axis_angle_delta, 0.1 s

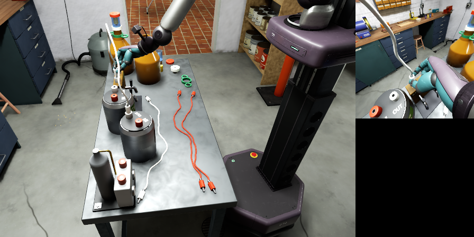R 705 -262 218, 64 29 -72, 43 -90 2, 3, tips 16 35 123, 16 60 125, 7 45 63, -10 43 56, -22 42 51. Base. Camera 754 671 726, -24 -72 -65, -95 32 0

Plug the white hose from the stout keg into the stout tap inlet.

position: -0.1 0.1 -1.1; rotation: -0.92 -0.39 0.00 0.7; gripper: 0.0; thumb: 0.2 3.1 -1.5; index: 0.7 -3.2 -1.6; middle: 0.0 0.0 0.0; ring: 0.0 -0.1 0.0; little: 0.0 0.0 0.0
base: 0.0 0.0 0.0
